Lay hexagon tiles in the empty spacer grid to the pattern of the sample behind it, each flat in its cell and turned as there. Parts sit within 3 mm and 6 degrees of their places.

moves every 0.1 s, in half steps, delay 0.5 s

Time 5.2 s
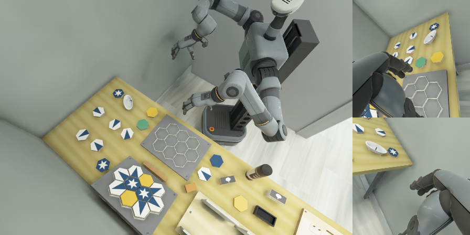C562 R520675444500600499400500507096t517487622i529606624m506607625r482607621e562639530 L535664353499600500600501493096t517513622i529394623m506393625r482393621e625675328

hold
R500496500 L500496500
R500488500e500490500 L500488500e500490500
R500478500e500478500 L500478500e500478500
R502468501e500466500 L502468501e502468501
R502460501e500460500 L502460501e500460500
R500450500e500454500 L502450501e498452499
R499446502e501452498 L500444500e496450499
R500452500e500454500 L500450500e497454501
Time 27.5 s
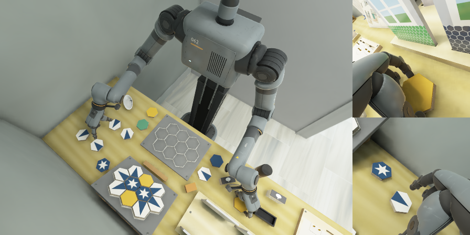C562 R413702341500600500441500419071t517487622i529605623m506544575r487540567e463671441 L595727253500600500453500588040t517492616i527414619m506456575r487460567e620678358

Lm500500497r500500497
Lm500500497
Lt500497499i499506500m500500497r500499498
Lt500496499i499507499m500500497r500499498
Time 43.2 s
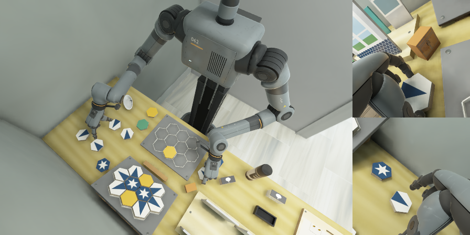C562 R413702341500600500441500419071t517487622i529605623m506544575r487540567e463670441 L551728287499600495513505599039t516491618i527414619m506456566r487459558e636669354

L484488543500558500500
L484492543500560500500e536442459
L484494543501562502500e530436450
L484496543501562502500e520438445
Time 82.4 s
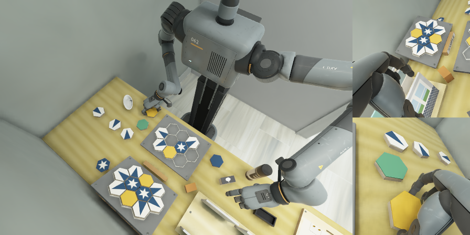C562 R472729382500600500403500477040t516508620i527585619m506544565r487541558e493668477 L571666260494600500597506524053t517500624i528406625m506456575r487460567e647582326

R571476439501498502500e525542435
R580486431500498500500e533542425
R582492432500496500500e535538424
R581496433e537532423
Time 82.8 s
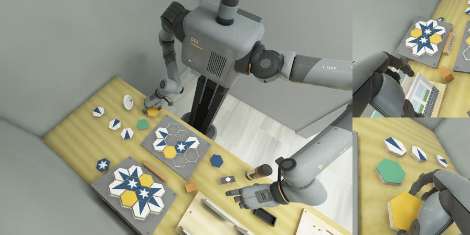C562 R475722380500600500403500477041t516507619i527584619m506545564r487542557e494668477 L571666260494600500597506524053t517500624i528406625m506456575r487460567e647582326

R581498433e538526422
R581498433499498498500
R579500434499496498500
R572502438t502509500r500501499
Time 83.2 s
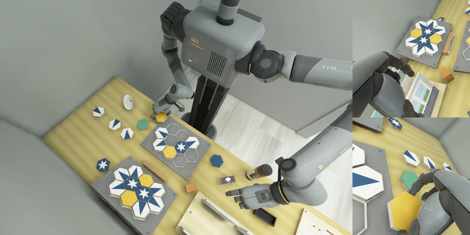C562 R490718367500600500403500475041t516507619i527584619m506545564r487542557e499676464 L571666260494600500597506524053t517500624i528406625m506456575r487460567e647582326

R563506446500498500500
R546510464
R527512479499498498500
R511508491
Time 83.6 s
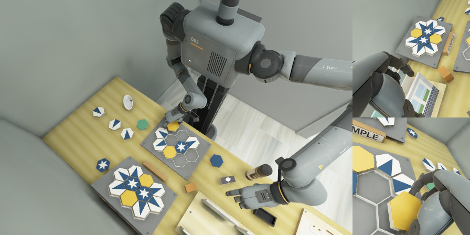C562 R508717353500600500404500473041t516507619i527584619m506545564r487542557e507682447 L571666260494600500597506524053t517500624i528406625m506456575r487460567e647582326

hold
hold
hold
R499506503500502500500
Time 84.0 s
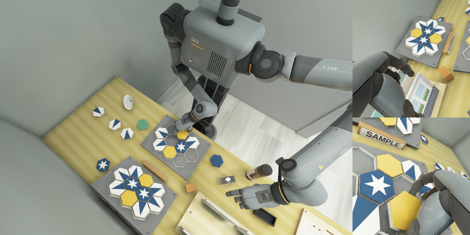C562 R520719343499600501404499472041t517507619i527584619m506545564r486543556e515683435 L571666260494600500597506524053t517500624i528406625m506456575r487460567e647582326

R498512504
R497516502501502497500
R498518501501504497500e494500499
R500516500
